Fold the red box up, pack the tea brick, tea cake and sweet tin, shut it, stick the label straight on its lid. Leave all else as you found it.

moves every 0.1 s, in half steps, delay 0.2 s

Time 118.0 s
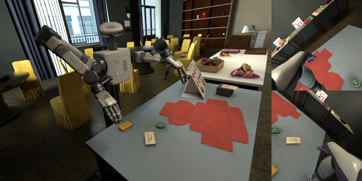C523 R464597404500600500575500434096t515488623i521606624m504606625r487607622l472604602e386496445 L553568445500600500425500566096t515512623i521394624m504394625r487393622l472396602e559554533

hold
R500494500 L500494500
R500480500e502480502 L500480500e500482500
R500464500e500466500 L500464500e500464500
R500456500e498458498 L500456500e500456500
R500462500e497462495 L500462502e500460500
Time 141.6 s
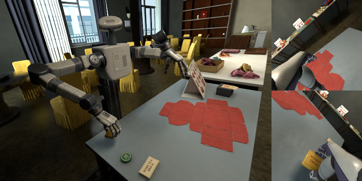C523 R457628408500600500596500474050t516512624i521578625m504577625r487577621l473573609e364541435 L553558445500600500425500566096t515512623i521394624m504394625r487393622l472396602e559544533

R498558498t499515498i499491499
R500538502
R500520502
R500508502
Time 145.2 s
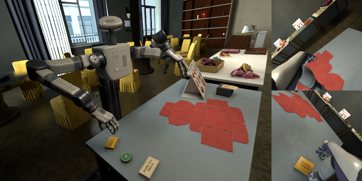C523 R455618405500600500598500479067t515506624i521588626m504588625r487588621l472590609e361536437 L553558444500600500425500566096t515512623i521394624m504394625r487393622l472396602e559544531

B500496448
B501495440
B501494433
B501494428
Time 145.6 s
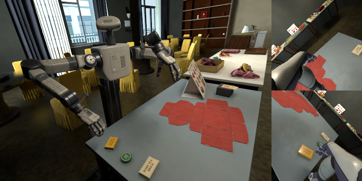C523 R434618403500600500594500467067t515506624i521588626m504588625r487588621l472590609e346536447 L536558429500600500435500576096t515512623i521394624m504394625r487393622l472396602e554544516

B502494424
B502493422
B502493421
B503494420
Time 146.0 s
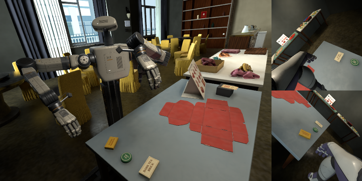C523 R405618405501600500586500450067t515506624i521588626m504588625r487588621l472590609e324536468 L510558412500600500450500586096t515512623i521394624m504394625r487393622l472396602e542544490

B503494423
B503494426
B503495431
B503496437
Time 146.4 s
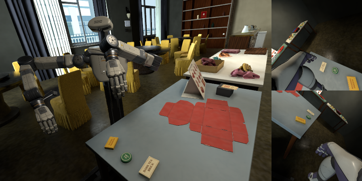C523 R365618417501600500570500429067t515506624i521588626m504588625r487588621l472590609e305536495 L468558396500600500474500597096t515512623i521394624m504394625r487393622l472396602e523544465

B503497445
B503497453
B502498463
B502498473
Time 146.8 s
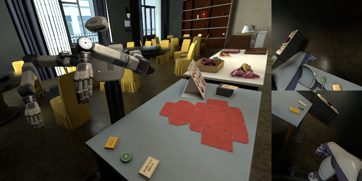C523 R339618432501600500555499416067t515506624i521588626m504588625r487588621l472590609e296536520 L436558391500600500493500600096t515512623i521394624m504394625r487393622l472396602e503544449

B501499484
B500500493
hold
hold
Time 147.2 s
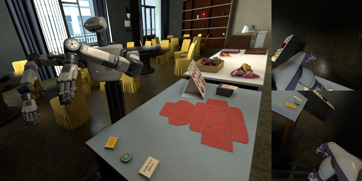C523 R329618440501600500547500412067t515506624i521588626m504588625r487588621l472590609e293536531 L422558391500600500502500600096t515512623i521394624m504394625r487393622l472396602e494544442

hold
hold
hold
Lt500504499i500495498m500498499
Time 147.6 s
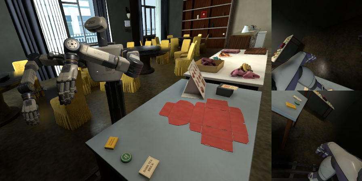C523 R329618440500600500547500412067t515506624i521588626m504588625r487588621l472590609e293536531 L422558391500600500502500600096t515512623i521394624m504394625r487393622l472396602e494544442

Lt498512494i500491495m500491495r500495497l500498498
Lt501519489i500480487m500483489r500487492l499491494
Lt501519486i500480485m500482487r500483489l499487490
Lt502513489r500483487l497481483
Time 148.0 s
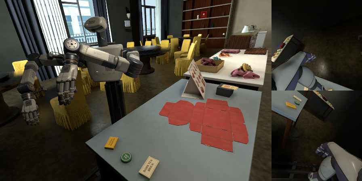C523 R329618440500600500547500412067t515506624i521588626m504588625r487588621l472590609e293536531 L422558391500600500502500600096t515517621i521391623m504391624r487392621l472395602e494544442

Lt499506494i500493493m500491493
Lt497502497m500495496r500493494l499493492
Lt499501499l500497496
L510504500500498500500
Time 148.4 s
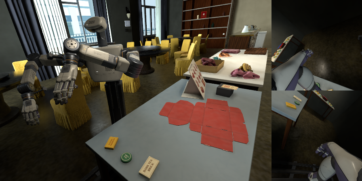C523 R329618440501600500547500412067t515506624i521588626m504588625r487588621l472590609e293536531 L422558391500600500502500600096t516536608i521371608m504373611r487372607l470378587e494544442

L545516500500492500500e550488503
L583528501500486500500e588482508
L604532500500482500500e595498515
L606536501500482500500e588518520
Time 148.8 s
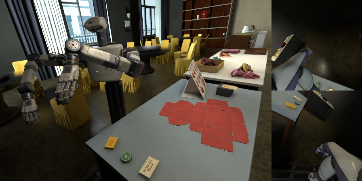C523 R329618440501600500547500412067t515506624i521588626m504588625r487588621l472590609e293536531 L423559391500600500501500600096t515536607i521370607m504370608r487369605l470377585e498544443

L602536500500482500500e581524523
L600534500500482500500e577522526
L602536500502482498500e572524529
L600532500502482500500e569518533
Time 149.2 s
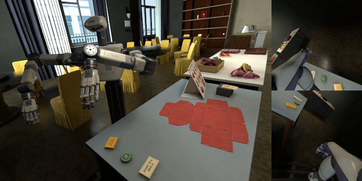C523 R329618440500600500547500412067t515506624i521588626m504588625r487588621l472590609e293536531 L447567391500600499487501599096t515536607i521370607m504370608r487369605l470376585e517545447

L604536500500482500500
L601534502500482500500
L599534502500482500500
L600534500500482498500
